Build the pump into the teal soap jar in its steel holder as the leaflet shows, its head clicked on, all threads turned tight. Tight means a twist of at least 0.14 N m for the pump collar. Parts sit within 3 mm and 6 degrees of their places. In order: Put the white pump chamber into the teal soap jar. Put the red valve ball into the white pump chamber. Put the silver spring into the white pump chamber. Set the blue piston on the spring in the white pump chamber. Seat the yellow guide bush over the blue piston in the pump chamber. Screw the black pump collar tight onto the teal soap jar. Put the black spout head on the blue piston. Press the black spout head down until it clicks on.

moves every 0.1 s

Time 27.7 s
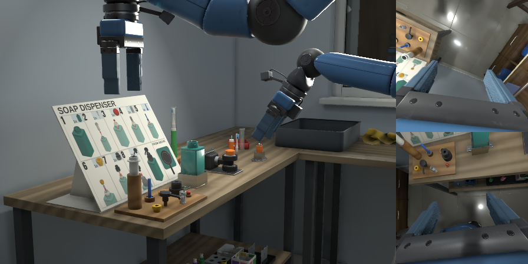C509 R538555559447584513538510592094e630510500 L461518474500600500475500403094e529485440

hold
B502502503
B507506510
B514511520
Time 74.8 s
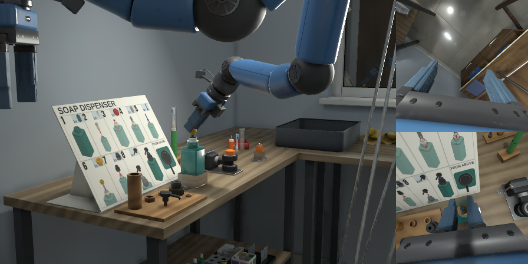C509 R490556602445576535553500585022e559510510 L432518413500600500502500400094e507485398

R501514499
R501512499
R502509499
hold
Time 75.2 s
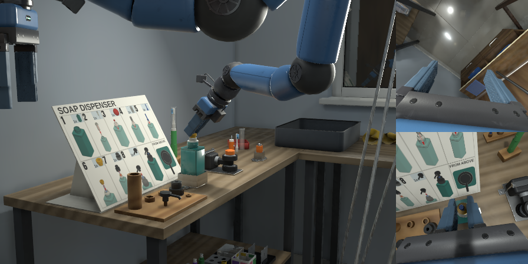C509 R490558602444575536553500584022e559510510 L433518412500600500502500400094e507485398

R500505500
R500503500
R500502499
hold
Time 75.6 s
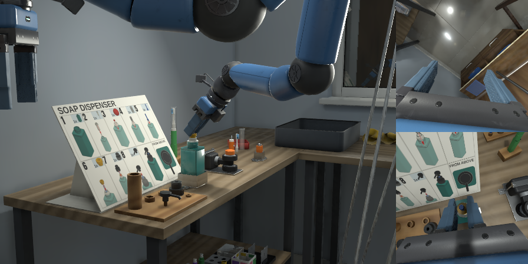C509 R490558602445575535554500584022e560510510 L432518413500600500502500400094e507485398

hold
R501502500500500500510
R501502500499500500507
hold
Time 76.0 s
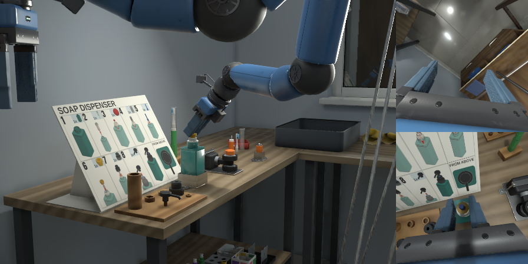C509 R490559602444575535554500584032e560510510 L432518413500600500502500400094e507485398

hold
R500498500
R500492500
R500488500
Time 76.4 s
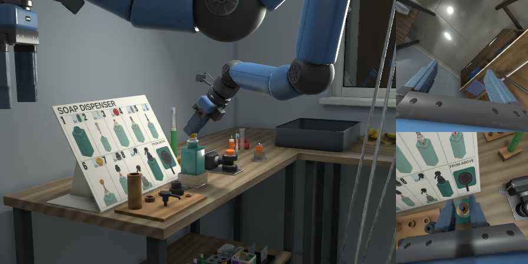C509 R490557602444576535554501584029e559510510 L432518413500600500502500400094e507485398

R500491500
hold
hold
hold
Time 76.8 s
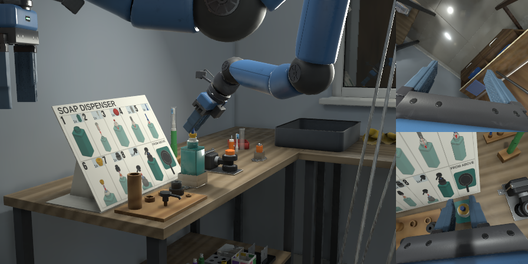C509 R490555602444576535554501584029e559510510 L432518413500600500502500400094e507485398

hold
R500499500500500500483
hold
hold
hold
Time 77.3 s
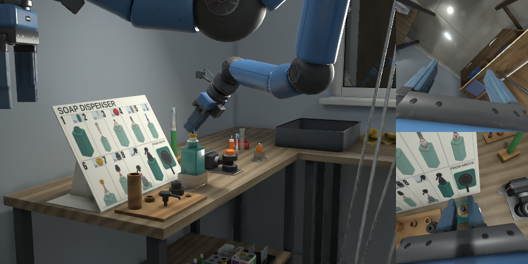C509 R490555602445576535554501584017e559510511 L432518413500600500502500400094e507485398

hold
hold
R500501500
R500505499
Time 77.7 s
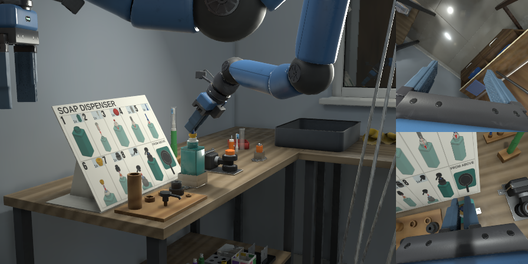C509 R490556602445576535554501584012e559510511 L432518413500600500502500400094e507485398

R500510499
R501512499
R503517498500500499500
R503522498
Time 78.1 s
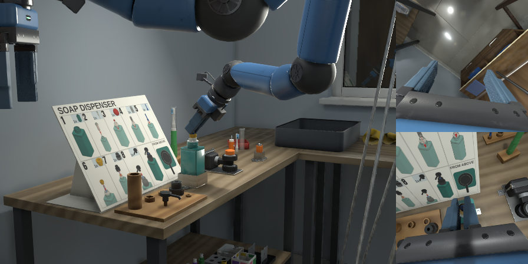C509 R490557602444574536554499584012e560510510 L433518412500600500502500400094e507485398

R502525499
R502524499
hold
R501518499
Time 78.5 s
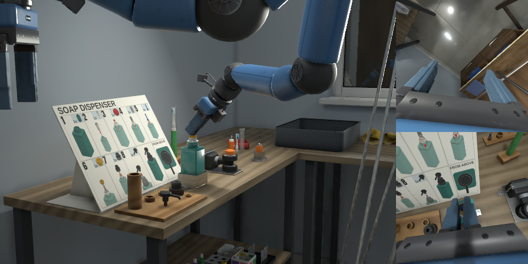C509 R490557602442573537554499584012e560510510 L433518412500600500502500400094e507485398

R501513499
R500507500
R499503500
R500501500
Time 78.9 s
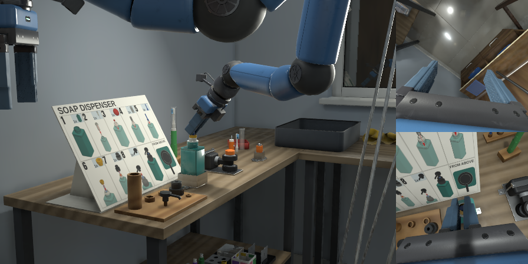C509 R490557602444575535554500584012e560511510 L432518413500600500502500400094e507485398

hold
hold
R500490500501498498540
R499479499503493495540
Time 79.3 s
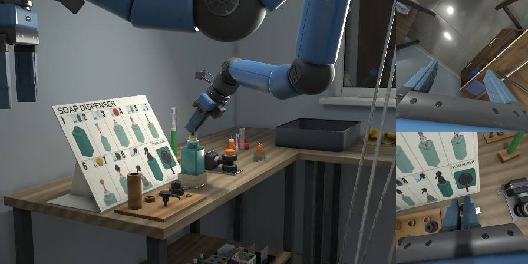C509 R490554602445576535551498586012e560510510 L432518413500600500502500400094e507485398

R496479494509481488540
R494485488514469481540
R492494483516462478540
R491503481515459479530
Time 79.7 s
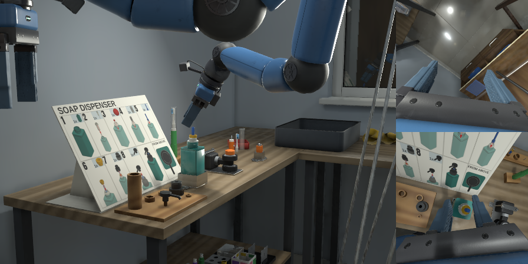C509 R488549597452583528510473596041e557510512 L432518413500600500502500400094e507485398

R491512481514458480500
R492518482514457480500
R492520483512456481500
R492520483511455483500
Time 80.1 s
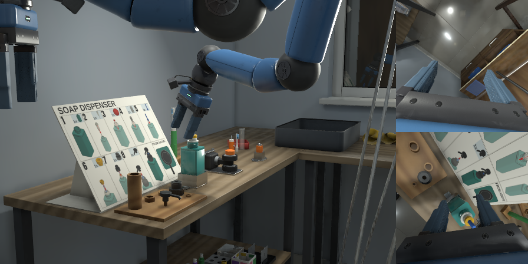C509 R484556589463591518441462571056e553509514 L432518413500600500502500400094e507485398

R493520483510454484500
R493520483509454484500
R492520483507454485500
R493520482505453486500
